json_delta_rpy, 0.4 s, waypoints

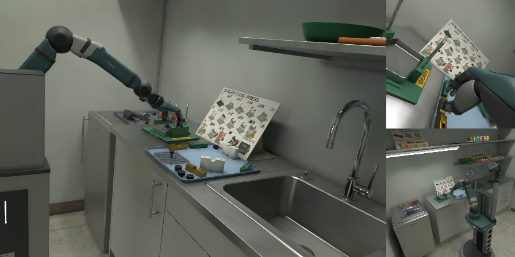R -25 -667 1004, -4 -25 -97, -14 -96 25, 24, tips 15 27 125, 21 66 125, 4 66 125. Base. Camera -1245 20 1371, 81 -53 -25, -51 -85 12

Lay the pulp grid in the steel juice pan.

{"arm": {"position": {"x": -32.3, "y": -16.0, "z": 0.3}, "rotation": {"roll": 3.0, "pitch": -0.7, "yaw": -2.7}, "thumb": {"thumb_x": -0.2, "thumb_y": 0.1, "thumb_z": 0.0}, "index": {"index_x": -0.1, "index_y": 0.2, "index_z": 0.0}}, "base": {"forward": -0.1, "left": 0.0, "turn_left": 0.0}}
